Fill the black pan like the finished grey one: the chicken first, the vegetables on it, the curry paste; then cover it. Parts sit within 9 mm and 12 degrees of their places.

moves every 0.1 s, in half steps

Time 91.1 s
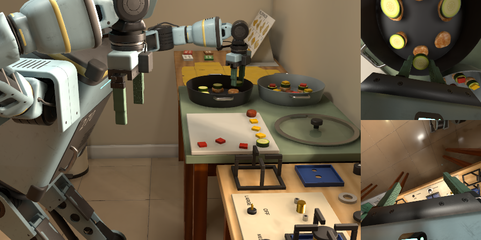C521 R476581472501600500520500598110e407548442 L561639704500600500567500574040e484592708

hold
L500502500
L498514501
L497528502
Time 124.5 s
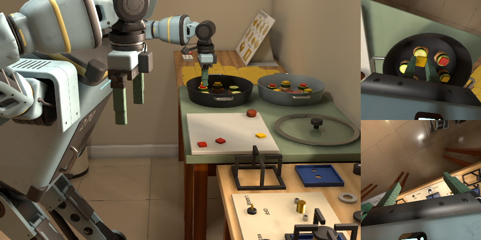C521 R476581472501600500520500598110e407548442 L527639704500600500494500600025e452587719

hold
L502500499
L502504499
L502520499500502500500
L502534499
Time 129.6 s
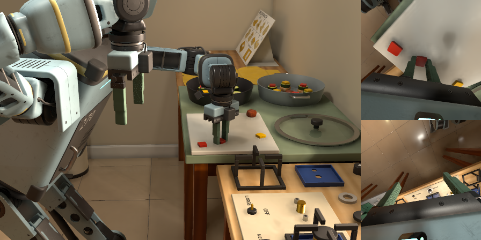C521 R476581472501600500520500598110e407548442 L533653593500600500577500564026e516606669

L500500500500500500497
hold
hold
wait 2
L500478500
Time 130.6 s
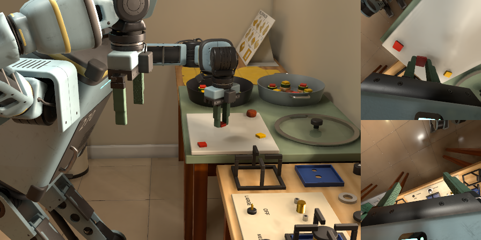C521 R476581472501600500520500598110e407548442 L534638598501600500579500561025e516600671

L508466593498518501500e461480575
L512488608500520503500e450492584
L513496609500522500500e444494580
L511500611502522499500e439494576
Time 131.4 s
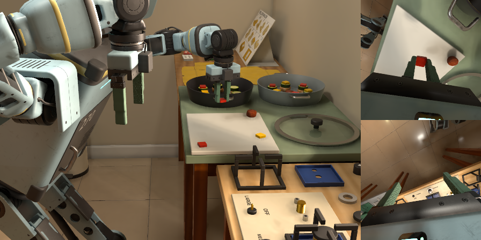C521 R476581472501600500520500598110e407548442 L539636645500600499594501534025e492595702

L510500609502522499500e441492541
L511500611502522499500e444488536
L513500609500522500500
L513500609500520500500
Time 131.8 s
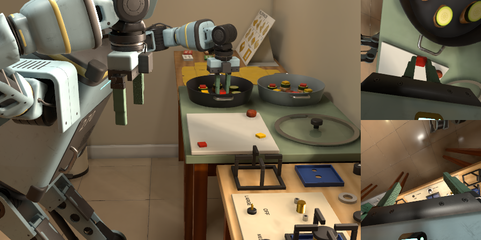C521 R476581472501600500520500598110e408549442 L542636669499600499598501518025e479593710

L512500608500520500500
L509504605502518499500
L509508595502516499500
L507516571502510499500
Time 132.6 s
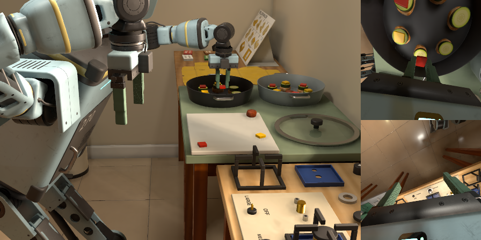C521 R476581472501600500520500598110e407548442 L545640695500600499600500505025e470592714

hold
hold
hold
L499500498
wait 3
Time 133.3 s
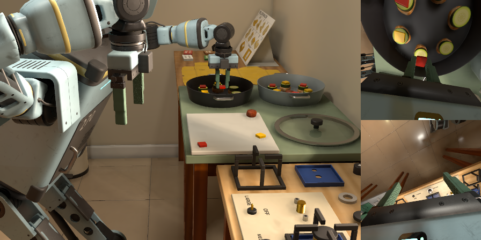C521 R476581472501600500520500598110e408548442 L544640694500600500600500505025e470592714

L500518500
L500534503502502499500
L500538503
L500530503
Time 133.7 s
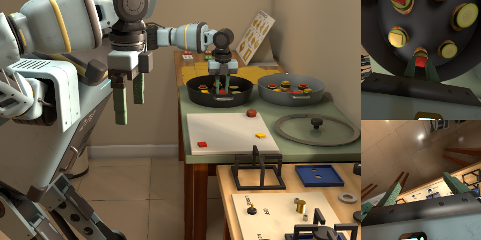C521 R476581472501600500520500598110e408548442 L544646695500600500600500504025e469593715

L500520500
L500508500500500500510
hold
hold
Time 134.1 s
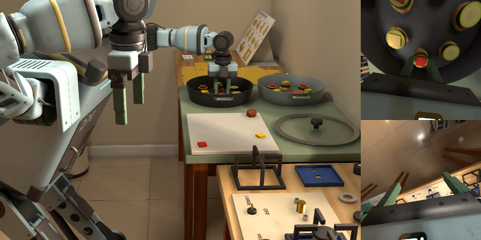C521 R476581472501600500520500598110e408548442 L544648695500600500600500504035e469593715

hold
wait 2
L500480497
L501458492
L510446466500496500500
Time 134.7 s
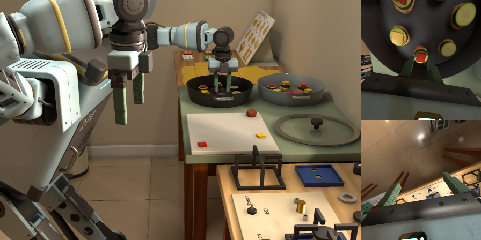C521 R476581472501600500520500598110e408548442 L545642693500600500600500504035e470593715

L517448435501490502500
L524468411501486502500
L527488398500482500500e562502470
L528498393500482500500
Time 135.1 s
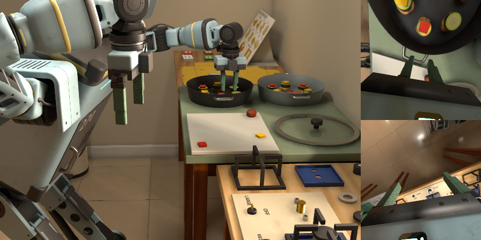C521 R476581472501600499520500598110e408548442 L550636674500600501599500516035e480594710

L529498390500482500500
L529502390498482501500
L529502390498482501500
L528502393500480500500
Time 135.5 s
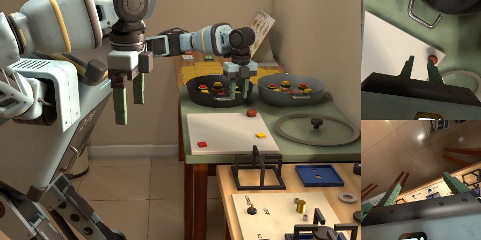C521 R476581472501600499520500598110e408548442 L556636650499600500596501529035e495596699

L528500393499480498500
L530502392499482498500e561502431
L529506390500482500500e557498426
L527512391500482500500
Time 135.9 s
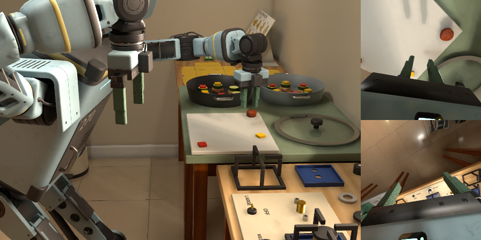C521 R476581472501600499520500598110e407548442 L561637629499600500591500541035e509597684

L527518394500482500500
L527528401500484500500
L524536414500486500500
L515540442
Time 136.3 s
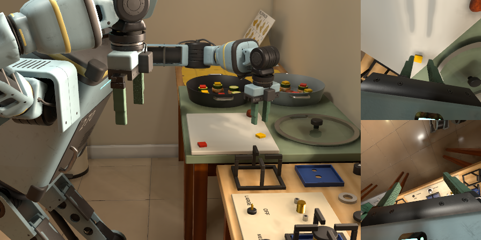C521 R476581472501600499520500598110e407548442 L567642608499600500586501552035e518600666

L508540470499496498500
L502524489
L500508497
hold
hold
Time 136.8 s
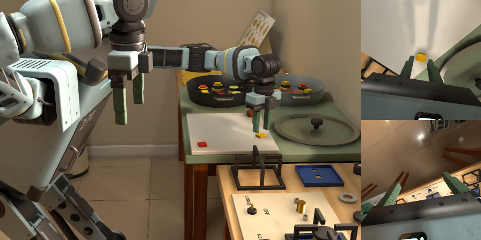C521 R476581472501600500520500598110e407548442 L568648603500600500585500553035e519602663

hold
hold
L500500503
hold
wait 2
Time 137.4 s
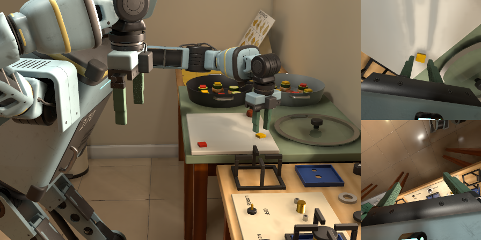C521 R476581472501600500520500598110e407548442 L568648604500600500585500553035e519602663

L500512500500510500500
L499524498500518500497
L499526498502514499500
L502520499
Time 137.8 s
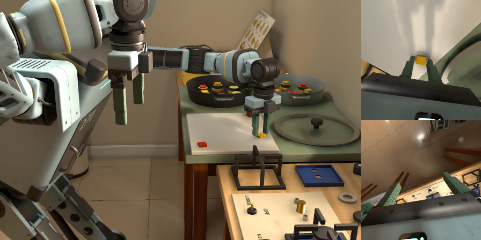C521 R476581472501600500520500598110e407548442 L567652604500600500589500546032e519604663

L502512499500500500497
L500504500
L500500500500500500497
hold
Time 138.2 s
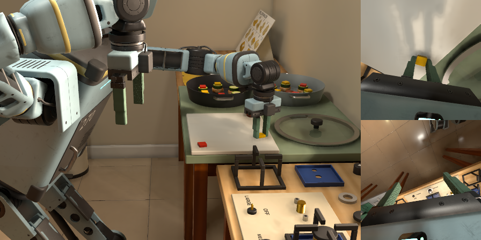C521 R476581472501600500520500598110e407548442 L568653604500600500589500545027e518605663

L500500500500500500497
hold
hold
L500500500500500500496
L500500500500500500509
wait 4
L500480500
L500456503
L498432514500502500500e499464513
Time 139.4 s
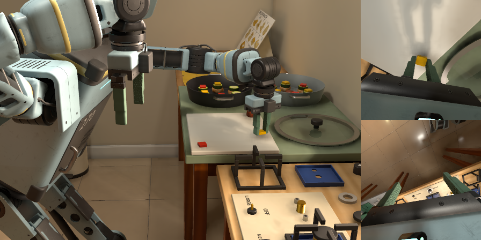C521 R476581472501600500520500598110e407548442 L568650604500600501589500545026e519603663

L496424532500504500500e494458526
L495438565500508500500
L493464592498512501500
L492486605498514501500
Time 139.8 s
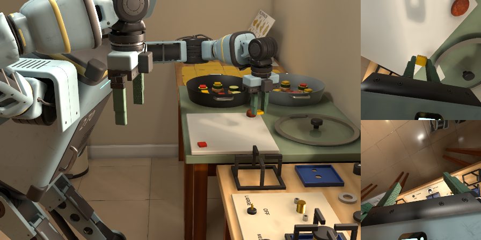C521 R476581472501600500520500598110e407548442 L567636617500600500592500540026e515596673

L493498609500514500500
L491502610500514500500
L493500609500514500500
L493500609500514500500e455492557
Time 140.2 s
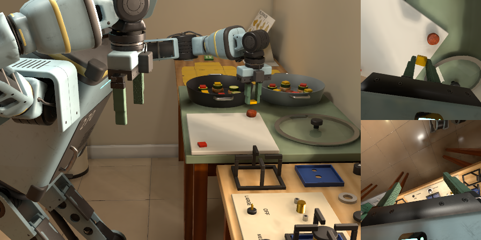C521 R476581472501600500520500598110e407548442 L565636640500600499595500530026e506597688

L491500610501514502500e453488554
L491500610500514500500
L492500607500512500500
L493500609502512499500
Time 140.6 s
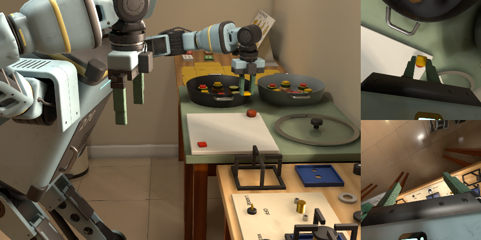C521 R476581472501600500520500598110e407548442 L563636664500600499598500520026e495595699

L493500609502514499500
L491500610500514500500
L492500607500514500500
L494504604500512500500
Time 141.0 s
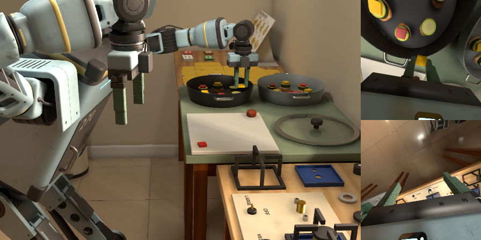C521 R476581472501600500520500598110e407548442 L562636688500600499600500510026e487594705

L494510594500510500500
L493516569
L496520542502502499500
L500514520
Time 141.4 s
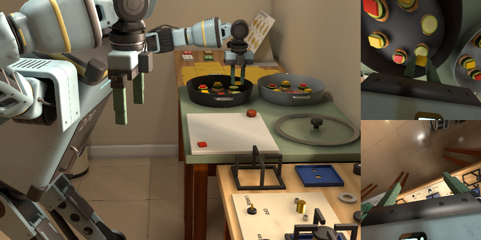C521 R476581472501600500520500598110e407548442 L561639704500600499600500505026e484595707

hold
hold
hold
hold
L499518498
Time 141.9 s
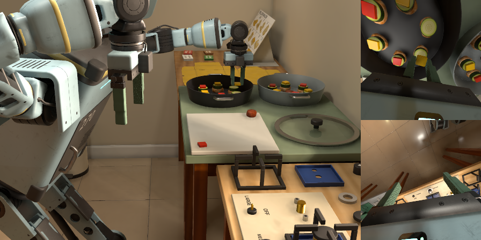C521 R476581472501600500520500598110e407548442 L561640704500600500600500505026e484595708

L496536498501496502500e497500502
L497538500
L500528500
L500520500
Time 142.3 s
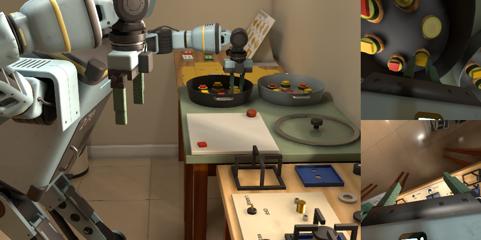C521 R476581472501600500520500598110e407548442 L560647704499600500600501507026e483595708

L502508499500500500510
hold
hold
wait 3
L499480498
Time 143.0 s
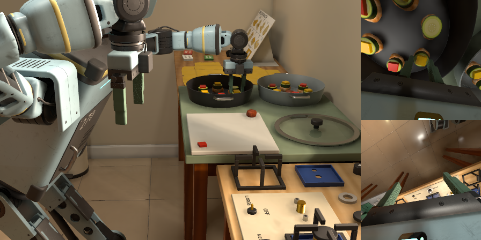C521 R476581472501600500520500598110e407548442 L560648704499600500600501507036e483596708

L497460492
L489448471500498500500
L482450444
L473466418500496500500
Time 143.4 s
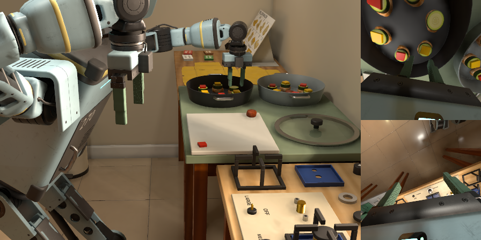C521 R476581472501600500520500598110e407548442 L558638698500600500600500508036e482594708

L468486405500494500500
L464496400500494500500
L463500398498496501500
L465502397498496501500
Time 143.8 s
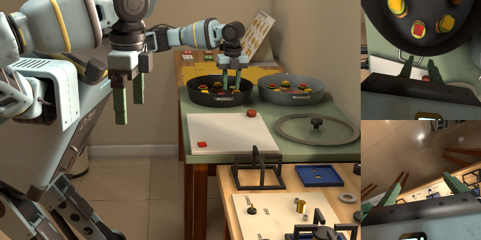C521 R476581472501600500520500598110e407548442 L550636677500600501599500512036e481594709

L466502396498494501500e516500491
L465500397500494500500e524500485
L465500397500494500500e532504479
L465500397498494501500e537504476
